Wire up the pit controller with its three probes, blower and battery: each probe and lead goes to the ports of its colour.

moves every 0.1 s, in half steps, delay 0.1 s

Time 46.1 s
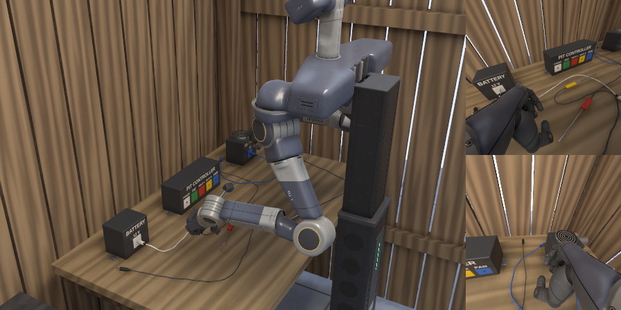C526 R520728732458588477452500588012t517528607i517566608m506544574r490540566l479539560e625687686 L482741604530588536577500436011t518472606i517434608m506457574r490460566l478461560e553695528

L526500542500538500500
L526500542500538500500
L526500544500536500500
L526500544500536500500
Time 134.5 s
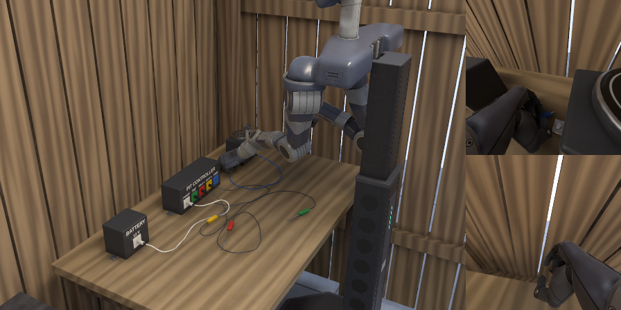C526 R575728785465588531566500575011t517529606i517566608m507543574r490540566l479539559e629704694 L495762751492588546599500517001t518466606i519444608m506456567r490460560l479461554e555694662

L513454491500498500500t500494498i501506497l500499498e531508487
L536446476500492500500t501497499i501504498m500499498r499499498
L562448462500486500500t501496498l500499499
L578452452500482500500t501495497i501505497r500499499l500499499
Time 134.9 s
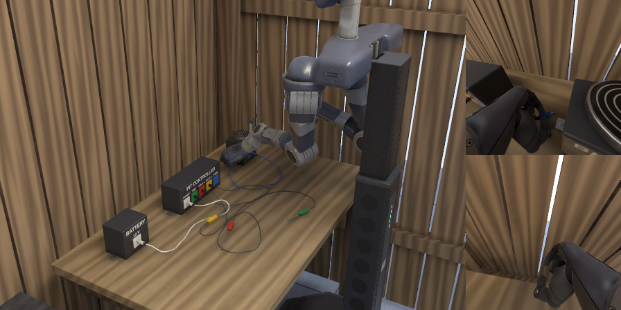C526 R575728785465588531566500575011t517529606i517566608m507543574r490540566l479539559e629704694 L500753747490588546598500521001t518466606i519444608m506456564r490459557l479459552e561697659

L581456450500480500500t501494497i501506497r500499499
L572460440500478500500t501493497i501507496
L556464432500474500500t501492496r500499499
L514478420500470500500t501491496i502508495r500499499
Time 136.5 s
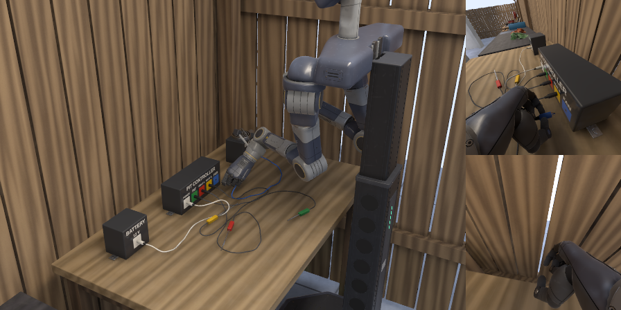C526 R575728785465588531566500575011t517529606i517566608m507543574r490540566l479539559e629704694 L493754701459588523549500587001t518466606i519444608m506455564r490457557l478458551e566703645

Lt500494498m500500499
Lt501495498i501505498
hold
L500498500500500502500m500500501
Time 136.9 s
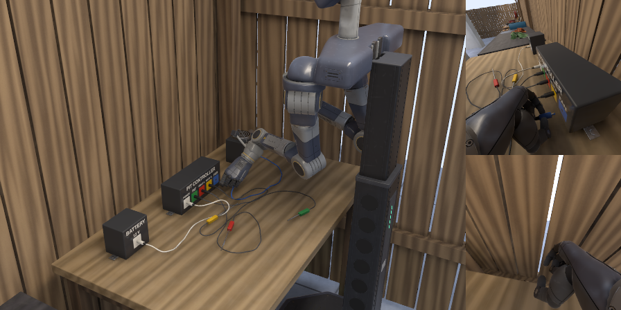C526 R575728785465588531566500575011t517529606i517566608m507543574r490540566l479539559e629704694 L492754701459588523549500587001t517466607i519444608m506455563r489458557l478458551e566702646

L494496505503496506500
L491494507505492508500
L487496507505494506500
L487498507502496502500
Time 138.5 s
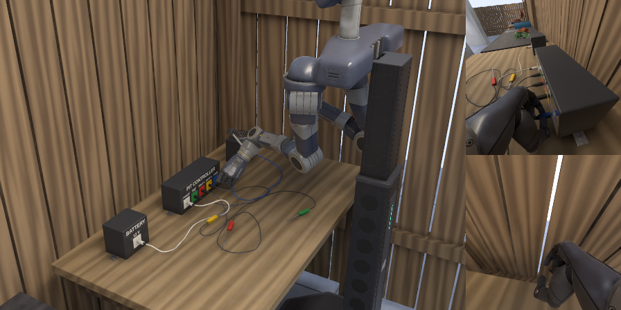C526 R575728785465588531566500575011t517529606i517566608m507543574r490540566l479539559e629704694 L488753704456587521543500590000t516464606i518444609m506455564r490457557l478458552e563699653

L487496507498496496500
L487496507500496496500
L487496507500496496500
L487494507
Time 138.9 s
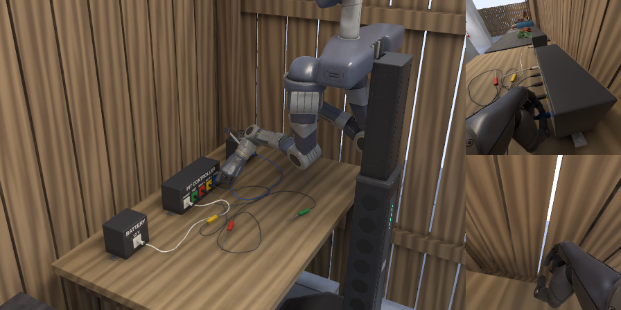C526 R575728785465588531566500575011t517529606i517566608m507543574r490540566l479539559e629704694 L487753705458589518540500592000t516464606i518444609m506456563r490457556l478458551e562697657

L487494507500498498500
hold
L487496507
hold
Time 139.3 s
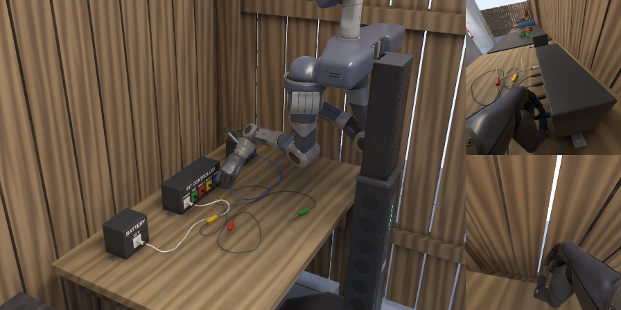C526 R575728785465588531566500575011t517529606i517566608m507543574r490540566l479539559e629704694 L487753705459590517539500592000t515464606i518444609m506456563r490457556l478458551e561697658

hold
L494498503503504506500
L500498498505508510500
L502498496502508504500e514510480
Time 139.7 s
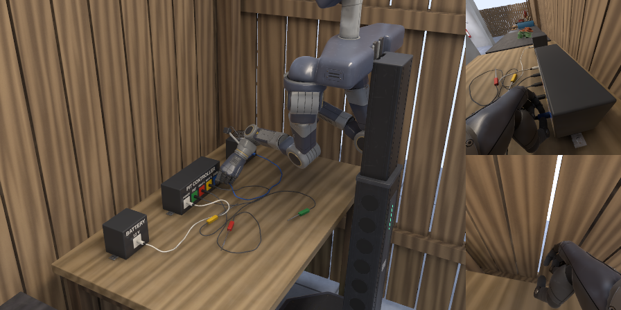C526 R575728785465588531566500575011t517529606i517566608m507543574r490540566l479539559e629704694 L487753705456588520542500591000t516464606i518444609m506456563r490457556l478458551e563698655

L502498496500506498500
L502496496
L502496496500502498500
hold
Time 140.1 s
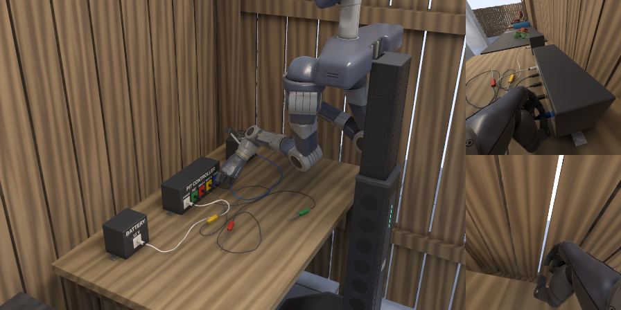C526 R575728785465588531566500575011t517529606i517566608m507543574r490540566l479539559e629704695 L487753705458588521544500590000t517464607i518444609m506456563r490457556l478458551e564699654

hold
Lt503481488i504519487
Lt501493496i502507496
Lt500501500i500499500
Lt500502500i499498500
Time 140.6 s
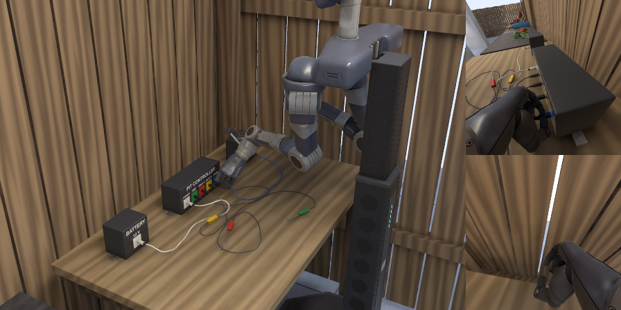C526 R575728785465588531566500575011t517529606i517566608m507543574r490540566l479539559e629704694 L487753704458589521545500589000t517465607i519444609m506456563r490457556l478458551e564699654

Lt500503500i499497500
Lt500504500i499496500
Lt500511500i499487499m500501505r500501502l500500503
Lt499512500i498484498m500502507r500502506l500501503
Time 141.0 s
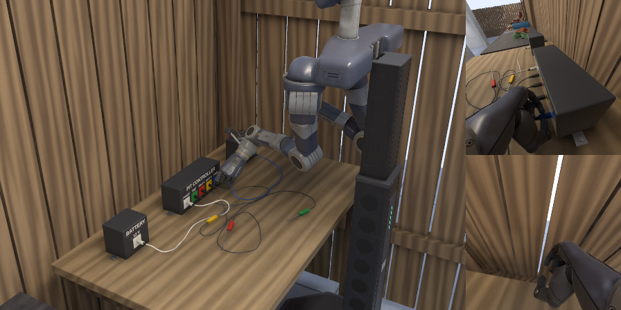C526 R575728785465588531566500575011t517529606i517566608m507543574r490540566l479539559e629704694 L487753704458588521545500589007t517469607i518439609m506456563r490457556l478458551e564699654

Lt500510501i499488499m500501509r500500505l501502506
Lt500505499m500500506r500501503l500501503
Lm500499504r500500502l500500503
Lt500500499r500500502l500500502
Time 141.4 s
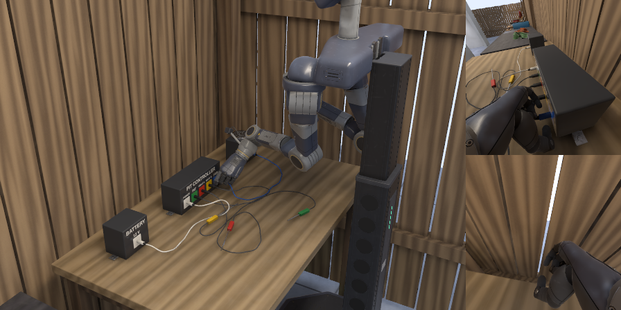C526 R575728785465588531566500575011t517529606i517566608m507543574r490540566l479539559e629704694 L487753705458588521545500589023t517481607i517427608m506457572r490459562l479460556e564699654

Lr500500502
Li499498500m500500501r500500502
L502498496l501500501
L509482491r500500502
L521464486i500498500r500501501
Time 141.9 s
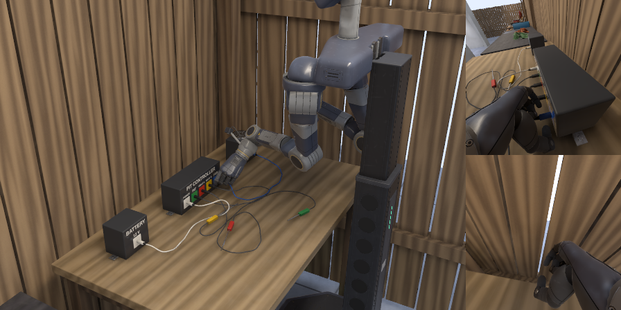C526 R575728785465588531566500575011t517529606i517566608m507543574r490540566l479539559e629704694 L487752704458588521545500589024t517480606i516425608m506457574r490459565l479460559e564699654

L534450479i500500499r500501501l500501501
L547442471i500501500
L557442464
L560446460
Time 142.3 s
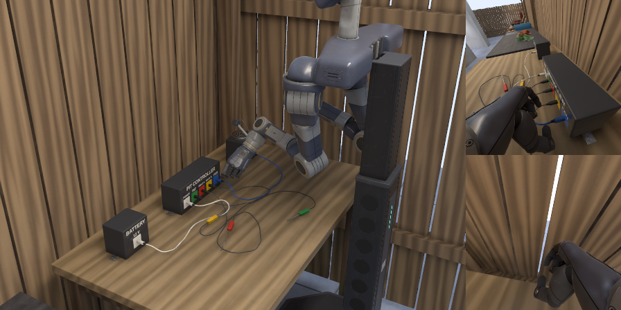C526 R575728785465588531566500575011t517529606i517566608m507543574r490540566l479539559e629704694 L496741699458588521545500589025t517480606i516425607m506457574r490460566l479461560e568702647

L559450462
L553456467
L540466474e508504477
L528478481
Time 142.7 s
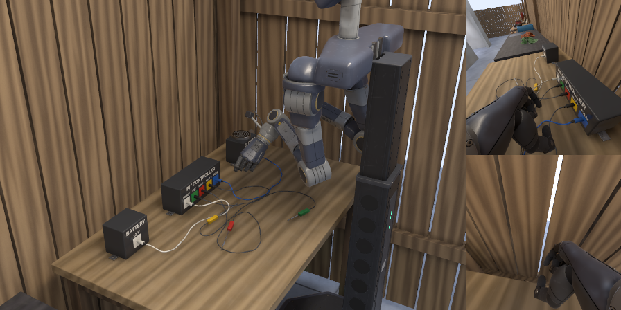C526 R575728785465588531566500575011t517529606i517566608m507543574r490540566l479539559e629704695 L509730691458588521545500589024t517480606i516426608m506457574r490460566l479461560e570705635

L517488488
hold
hold
hold
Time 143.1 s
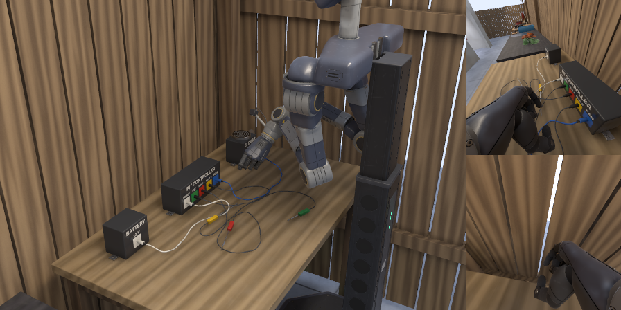C526 R575728785465588531566500575011t517529606i517566608m507543574r490540566l479539559e629704695 L511728690458588521545500589024t517480606i516426608m506457574r490460566l479461560e570705634

hold
hold
hold
hold
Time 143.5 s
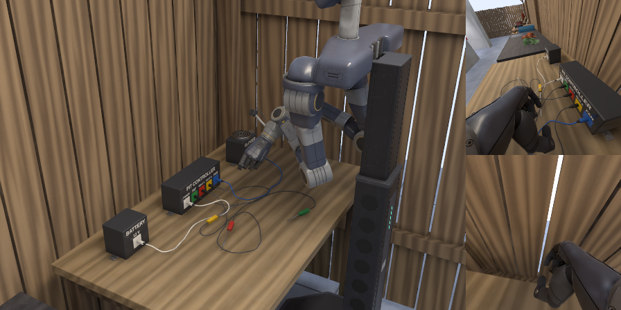C526 R575728785465588531566500575011t517529606i517566608m507543574r490540566l479539559e629704695 L511728690458588521545500589024t517480606i516426608m506457574r490460566l479461560e570705634

hold
hold
hold
hold
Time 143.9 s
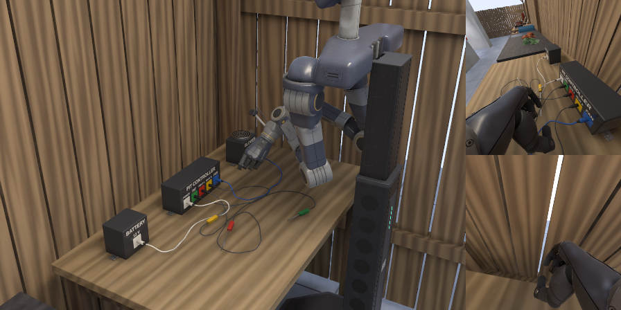C526 R575728785465588531566500575011t517529606i517566608m507543574r490540566l479539559e629704695 L511728690458588521545500589024t517480606i516426608m506457574r490460566l479461560e570705634

done
